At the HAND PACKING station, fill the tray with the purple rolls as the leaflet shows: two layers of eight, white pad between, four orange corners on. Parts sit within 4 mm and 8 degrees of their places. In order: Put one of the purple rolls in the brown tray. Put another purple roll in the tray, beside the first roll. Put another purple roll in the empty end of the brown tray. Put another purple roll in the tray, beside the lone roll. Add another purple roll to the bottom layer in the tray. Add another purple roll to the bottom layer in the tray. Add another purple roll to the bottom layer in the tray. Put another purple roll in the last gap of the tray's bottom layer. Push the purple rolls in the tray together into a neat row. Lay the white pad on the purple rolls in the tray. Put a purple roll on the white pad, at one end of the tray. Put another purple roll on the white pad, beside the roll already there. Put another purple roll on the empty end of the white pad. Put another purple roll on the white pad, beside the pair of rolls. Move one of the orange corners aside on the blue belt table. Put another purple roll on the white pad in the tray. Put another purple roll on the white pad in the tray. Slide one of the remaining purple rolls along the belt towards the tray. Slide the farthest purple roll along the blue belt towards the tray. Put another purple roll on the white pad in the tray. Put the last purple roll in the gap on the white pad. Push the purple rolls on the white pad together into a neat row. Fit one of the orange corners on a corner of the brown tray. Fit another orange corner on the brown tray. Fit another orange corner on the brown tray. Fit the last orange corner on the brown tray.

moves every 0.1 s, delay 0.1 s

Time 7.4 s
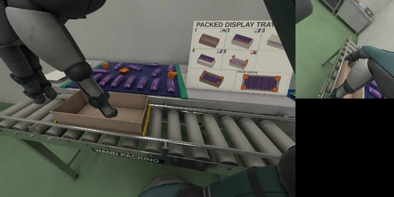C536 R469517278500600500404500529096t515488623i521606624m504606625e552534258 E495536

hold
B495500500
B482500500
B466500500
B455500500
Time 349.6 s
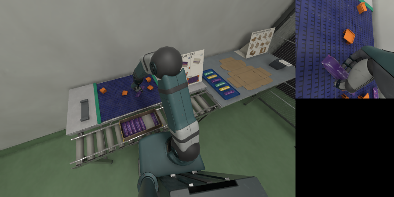C556 R480666383544589506417539539029t515523624i520567625m503567625e510545317 E493556

R520499437492479491500
R520499437492478491500
R520499437492477492500
R520498438492477493500
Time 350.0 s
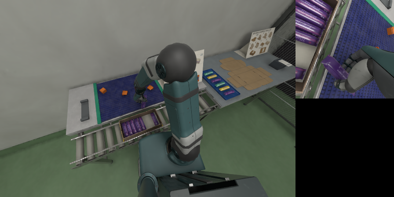C556 R488665356553584513415552508029t515523624i520567625m503567625e514536304 E493556

R520498439492476493500
R518500444493477494500
R512508462495485495500
R506515482497493497500t499516496
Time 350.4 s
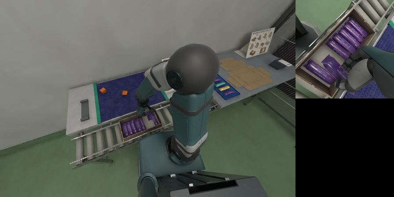C556 R497664331554580524424559473029t515523624i520567625m503567625e518531292 E493556

R502512494498497498500
hold
R500500499500500500500
R500500500
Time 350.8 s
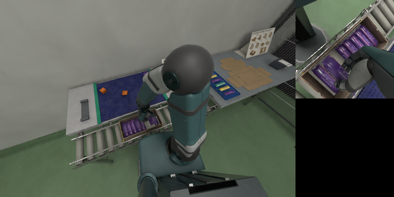C556 R498669326555580525428560466029t514523624i520567625m503567626e516532293 E493556

R500501501
R501507501501500501500
R502514500503499502500
R501520500
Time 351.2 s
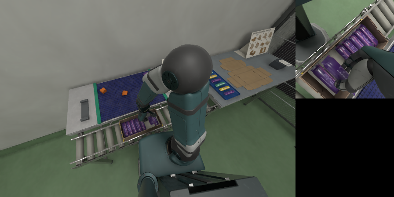C556 R498670326554580526427560467029t514523624i520567625m503567626e515532294 E493556

R501523500
R500519500
R500513500
R500507499
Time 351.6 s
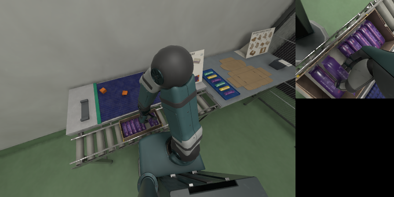C556 R499679326553580528427560467029t514523624i520567625m503567626e509536301 E493556

R500502500
hold
hold
R500499500t501512497i500493498m501495498
R500498500t500504499i500498499m500498499
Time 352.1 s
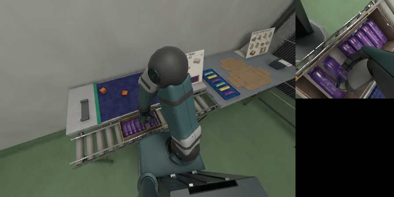C556 R499681326553580528427560467029t514523624i520567625m503567626e508538303 E493556

R501498500t500499500i500501500m500501500
R503499501500501500500t500497500i500503500m500503500
R506501502500502500500t500495500i500505500m500505500
R508503503500503500500t500490500i500511500m500513499
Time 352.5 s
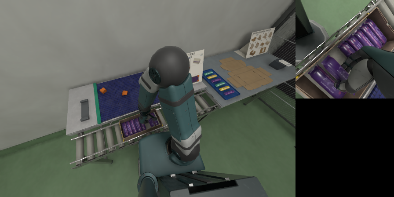C556 R499680327553580528426560468033t514521624i521569625m504569626e509537303 E493556

R508503503500504500500t501494500m500510499
R506500503500503500500i500506500m500506500
R503488501
R499474501
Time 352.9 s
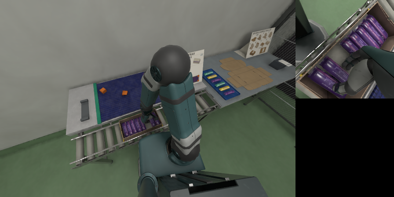C556 R502681328554580525425560471050t515514624i521579625m504580625e510538304 E493556

R497465506501503501500
R496463517502507502500
R496477539504516503500
R497492558506524505500
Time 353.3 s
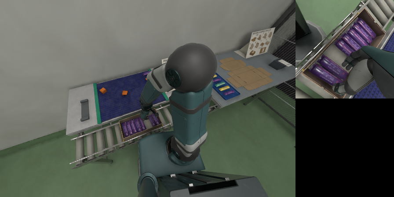C556 R501667331554581524423559476050t515514624i521579625m504580625e518531293 E493556

R498500567506526506500
R499501568507525506500
R500501566507524506500
R500501566507523507500
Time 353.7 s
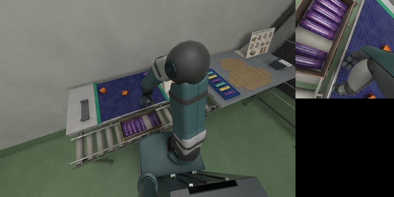C556 R500665357554583511416553511050t515514624i521579625m504580625e518535304 E493556

R499502567508522507500
R499502567508521507500
R499502566508519507500
R500502566508518508500
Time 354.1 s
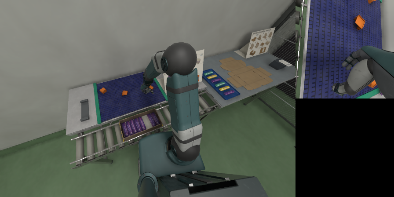C556 R499666386548588501421542544050t515514624i521579625m504580625e518543318 E493556

R500501566508519508500
R499501565508518509500
R499502566509517509500
R499502566508517509500
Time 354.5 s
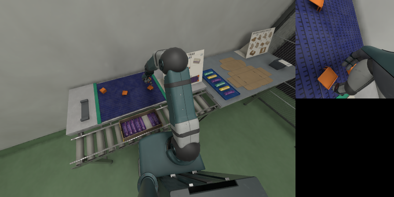C556 R499666414537593499433528569050t515514624i521579625m504580625e518554330 E493556

R499502565508516509500
R499502564508515510500
R499503562508515510500
R499504557508513509500
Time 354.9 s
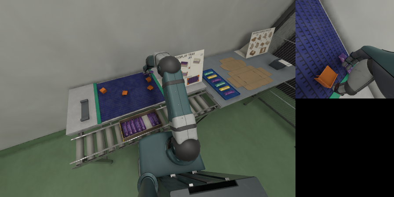C556 R498666442524597501449512585050t515514624i521579625m504580625e519570343 E493556

R499509540506509507500
R500514522504505504500
R500510509
hold
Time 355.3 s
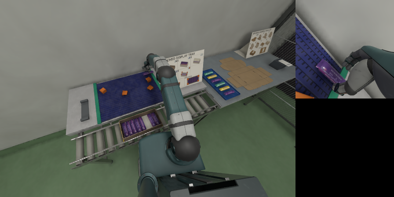C556 R497670460515599505462501592050t515514624i521579625m504580625e519588350 E493556

hold
R500501500
R500502500t500505500i501496500m501495500
R500509501
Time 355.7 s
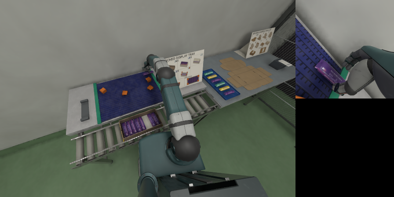C556 R497671461515599506462500592050t515514624i521579625m504580625e519589350 E493556

R500517501t500505500i500496500m500495500
R500520501t500504500i500496500m500495500
R500517501t500504500i500496500m500495500
R500510500i500496500m500495500
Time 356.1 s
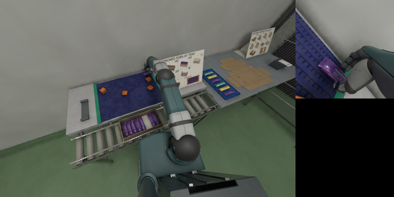C556 R497677461515599506462500592040t515519624i521575625m504574625e519593351 E493556

Rt500503500i500496500m500495500
Rt500504500i500497500m500495500
Rt500499500i500496501m500499500
hold
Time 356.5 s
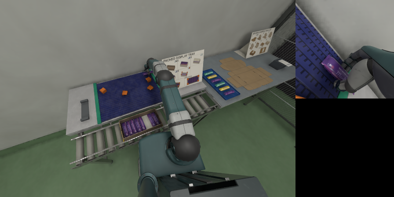C556 R497679461515599506462500592032t515522624i521570625m504569626e519595352 E493556

Ri500496500
Rt500502500i500498500m500498500
R500498500t500509499i500496499m500497499
R500487499t501515497i500492498m500495498
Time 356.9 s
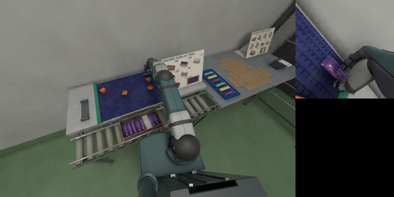C556 R497679461515599506462500592032t515520624i521567626m504568626e519595352 E493556

R501475496500501501500t501517496i499490497m500494498
R503472480497505503500
R506476462494509505500t501516496i499489497m500493498
R508485448492512507500
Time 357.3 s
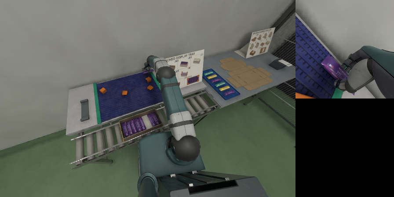C556 R498671457513599504465501594029t515523624i521567626m504567625e520585349 E493556

R509493440491514508500
R509497438490514507500
R509497438490514507500
R509498438490515507500
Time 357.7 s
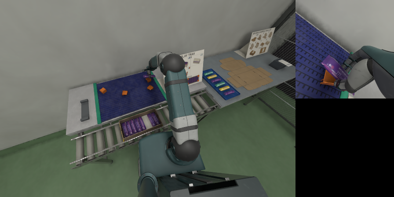C556 R500667433501600491483509598029t515523624i521567626m504567625e522562338 E493556

R509498438489516506500
R508498438489516506500
R507498438490516506500
R507498437489517505500
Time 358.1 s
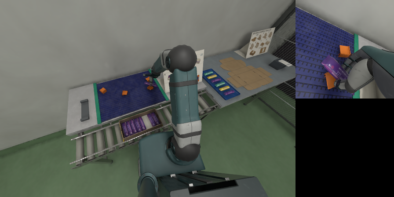C556 R504666405487597479504522598029t515523624i521567626m504567625e524548325 E493556

R506498437488518505500
R504499437488519505500
R502499437487521504500
R500499437486522504500
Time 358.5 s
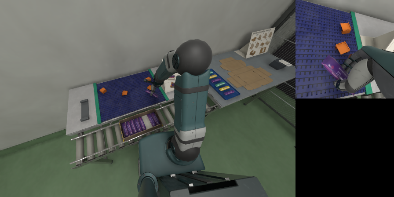C556 R505665377472591470527537589029t515523624i521567626m504567625e526538312 E493556

R496500437485524503500
R491500437483526501500
R487500438482527498500
R483500441483526495500
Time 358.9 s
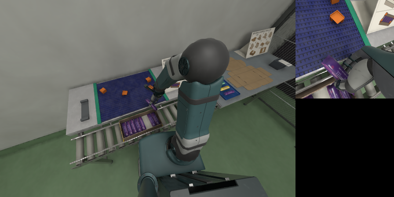C556 R503664350456583465553555564029t515523624i521567626m504567625e526532300 E493556

R483502447485523493500
R489509465489515493500
R496515484494507496500
R500511497
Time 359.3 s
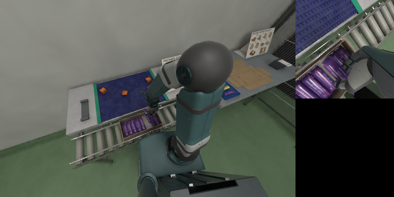C556 R496666328451579464574560531029t515523624i521567626m504567625e522531295 E493556

R502504500
hold
R500500500
R500502500
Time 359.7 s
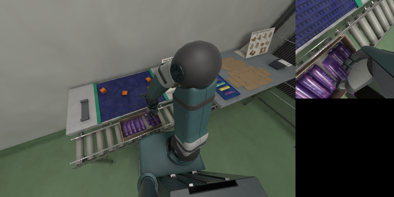C556 R496669327451579463575560528029t515523624i521567626m504567625e521532297 E493556

R500511500500499500500
R501520501500498500500
R501521501
R500517500t500516496
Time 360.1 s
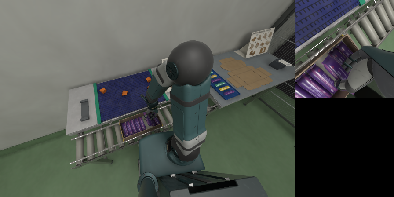C556 R496673327452579462575560529029t515523624i521567626m504567625e518534302 E493556

R500510499
hold
R500500500
hold
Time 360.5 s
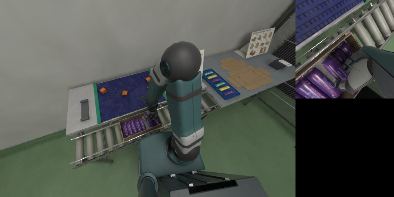C556 R496678327452579462575560529029t515523624i521567626m504567625e516537306 E493556

Rt500512498i500492498m500495499
R500499500t500504499i500497499m500498499
R500498500t500499500i500501500m500501500
R500498500t500497500i500503500m500503500
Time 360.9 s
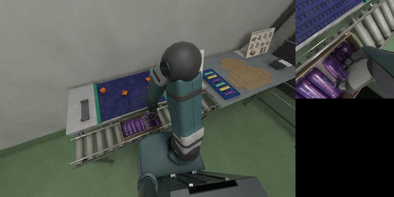C556 R496678327452579462575560530030t515522624i521567626m504567626e516537306 E493556

R500498500t500497500i500504500m500504500
hold
Rt500499500i500504500m500504500
Rt500501500
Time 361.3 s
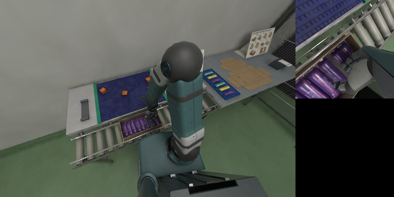C556 R496677327452579462575560530037t515519624i521571626m504571626e516536306 E493556

R499500499500499500500
R491498496500496500500
R482496492500492500500
R478495490500490500500
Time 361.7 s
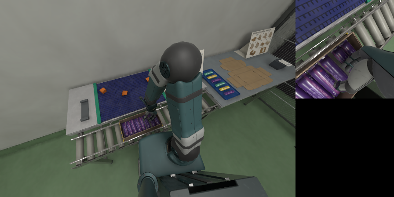C556 R493677326453579460573560533038t515520624i521574626m504574626e515536305 E493556

R479495491500490500500
R488502496500494500500
R498508500
R506507503500502500500
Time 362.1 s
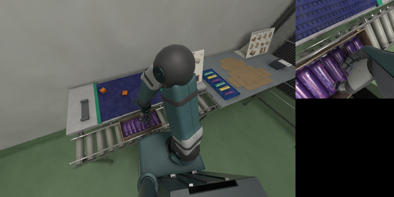C556 R486677322458579455569560541038t515520624i521574626m504574626e511536302 E493556

R510503504500504500500
R507501503
R503500501m501500500
R500500500
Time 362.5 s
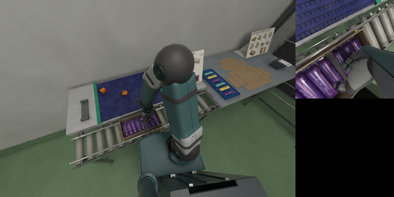C556 R489678324456579457570560538037t515520624i521572625m504573625e511537304 E493556

hold
Rt500494500i500508500m500506500
R499497500t500483500i500522499m500519499
R498492499500499500500t500482500i500527498m500521499
R498485499i501526497m500520499
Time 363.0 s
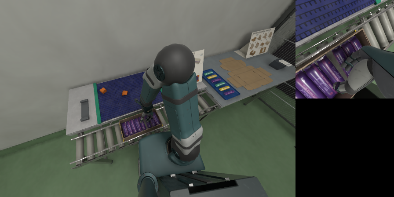C556 R489677323457579457570560538048t515515624i521577625m504578625e512537304 E493556

R498478499i501520497m500512500
R487475495502501500500i500510498m500501500
R472477489503502500500i500494502m500496501
R459486484504504500500i500489503
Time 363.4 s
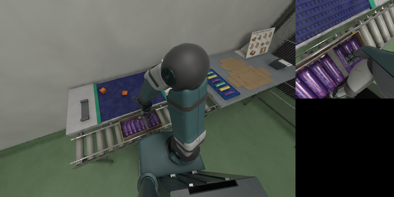C556 R485669322456579458570559539084t515502624i522604623m504598625e515532295 E493556

R452496482505506501500i500490502
R449501481505507502500m500499500
R449501481504508503500
R451501482504510503500i500499500
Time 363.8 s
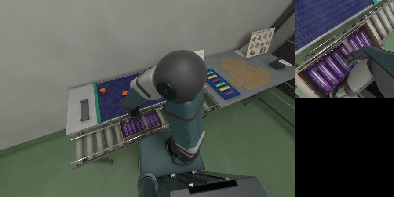C556 R465665314452581467573558537077t515501624i521593625m504593625e510532288 E493556

R455501483503510504500
R465501487502508503500
R477501491501506502500
R489501495
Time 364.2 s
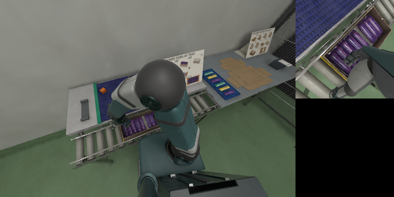C556 R446666307445580477575559530076t515501624i521592625m504593625e501535285 E493556

hold
R500500500
hold
R500502501
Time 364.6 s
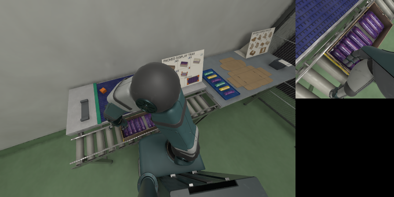C556 R442666306444580479575560528076t515501624i521592625m504593625e499535285 E493556

R498512500
R497521499
R497522499500499500500
R499517500
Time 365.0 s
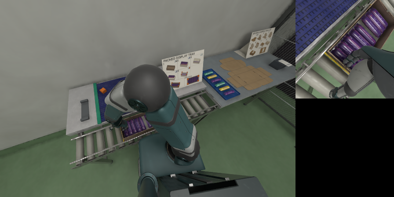C556 R442672306444580479575560528076t515501624i521592625m504593625e495538286 E493556

R502509501
R504503501500501501500
R505500502
R505500502500501500500
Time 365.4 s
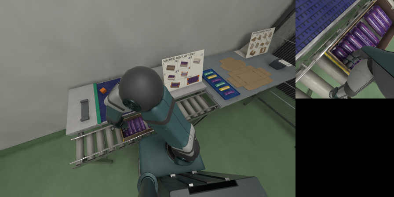C556 R442676306443580479575560528074t515501624i521591625m504590625e492540288 E493556

R503499501i500502500
R500498499m499503500
R496499498500499500500
R494500498
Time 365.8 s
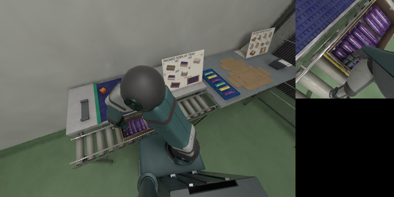C556 R443675306444580479575560528076t515501624i521593625m504593625e493539288 E493556

R496503499m501500500
R499504500i500499500m501499500
R501502501
R502501501
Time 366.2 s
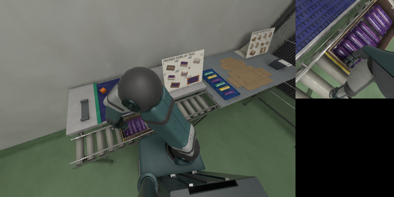C556 R442676306444580479575560528075t515501624i521592625m504590625e491540288 E493556

R503501501m500503500
R504501502500501500500
Ri500501500m500505500
hold
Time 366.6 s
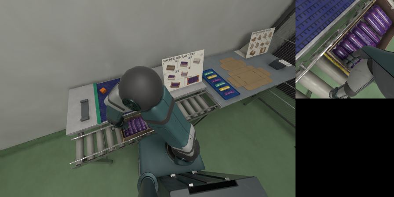C556 R443676306444580479575560528074t515501624i521591625m504589625e492540288 E493556

Rm500506500
Rm500506501
Rm500506501
Rm500506501
Rm499506500
R499500499m499507500
R498499498500499501500
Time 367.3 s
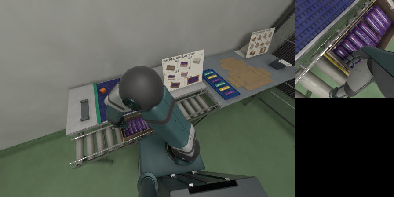C556 R443676306444580479575560528075t515501624i521592625m504591626e492540288 E493556

R499494499
R501488500
R503480501m500499499
R507475503500499500500m501496499
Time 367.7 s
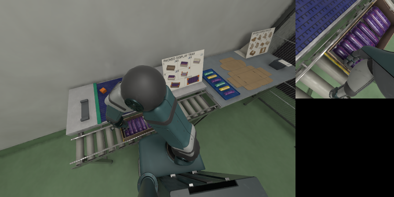C556 R442673306444580479575560528078t515501624i521592625m503597626e494538287 E493556

R516477507500489500500m501496500
R524483511500477500500
R528491514500469500500
R529498515500465500500m500499500
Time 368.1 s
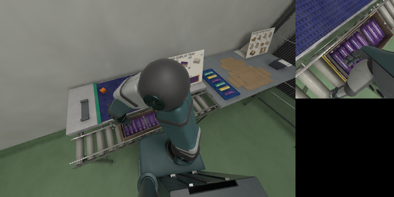C556 R449664309448580469569560541076t515501624i521592625m504593625e504533285 E493556

R529501514500464500500
R529502513500464500500
R529502513500464500500
R529501513500464500500
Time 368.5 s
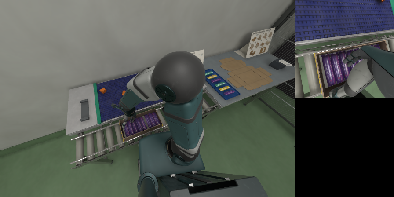C556 R463663314471580447538560570076t515501624i521592625m504593625e510532288 E493556

R528501512500463500500
R528501511500462500500
R528502511500462500500
R528502511500462500500
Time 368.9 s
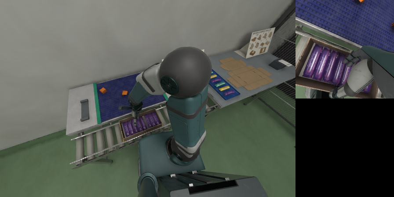C556 R477664319503580440495560580076t515501624i521592625m504592625e514531291 E493556

R528501511500461500500
R528501510500460500500
R529501509500460500500
R530501509500460500500
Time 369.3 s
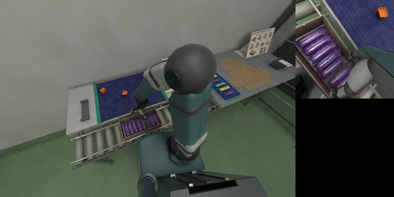C556 R490665324536580452452560564076t515501624i521592625m504592625e517531294 E493556

R530501509500460500500
R530501508500461500500
R531502508500461499500
R531502508499462499500
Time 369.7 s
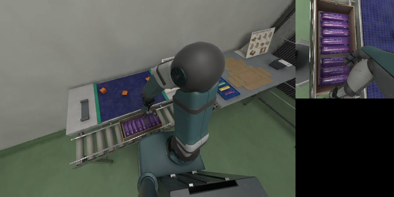C556 R504665329557580482424560526076t515501624i521592625m504592625e521531294 E493556

R530501508500464500500
R528501507500467500500
R522500506500475500500
R515500504500483500500
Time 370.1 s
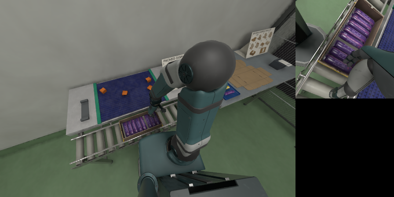C556 R518666333559580513422560483076t515501624i521592625m504592625e525530294 E493556

R507500502500491500500
hold
hold
R502512501500501500500
